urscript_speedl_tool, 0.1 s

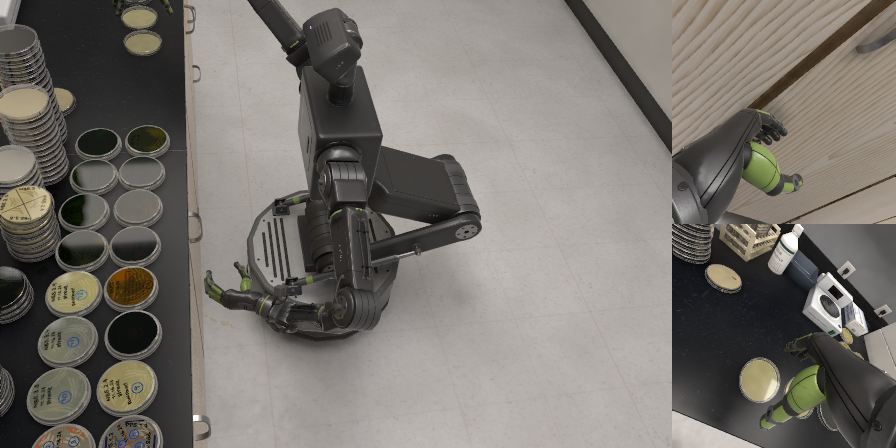R -371 868 1322, 0 100 0, -99 0 -16, 96, tips 15 -12 123, 21 106 124, 4 106 125, -13 107 122, -28 104 102. L -156 1383 932, -47 1 88, 88 -1 47, 62, tips 15 -8 124, 21 -85 125, 4 -85 125, -12 -85 122, -27 -88 109. Camera 1886, 8 77 63, 99 -11 0

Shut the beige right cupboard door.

speedl(in_tool([0.000, 0.000, 0.000, 0.00, 0.00, 0.00]), a=5) # right
rq_move(0) # right
set_thumb([0.000, 0.000, 0.000]) # right
set_index([0.000, 0.000, 0.000]) # right
set_middle([0.000, 0.000, 0.000]) # right
set_ring([0.000, 0.000, 0.000]) # right
set_little([0.000, 0.000, 0.000]) # right
speedl(in_tool([0.044, 0.110, -0.121, 0.00, 0.00, 0.00]), a=5) # left
rq_move(91) # left
set_thumb([0.000, 0.000, 0.000]) # left
set_index([0.000, 0.000, 0.000]) # left
set_middle([0.000, 0.000, 0.000]) # left
set_ring([0.000, 0.000, 0.000]) # left
set_little([0.000, 0.000, 0.000]) # left
